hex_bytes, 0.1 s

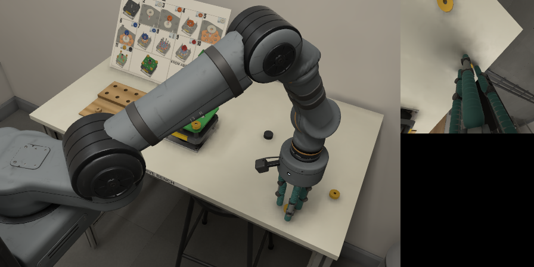R 222 763 541, 0 100 0, 71 0 -70, 38. Base. Camera 781, 0 69 73, 100 0 0

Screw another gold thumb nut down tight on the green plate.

800800800800800800DB7800800800
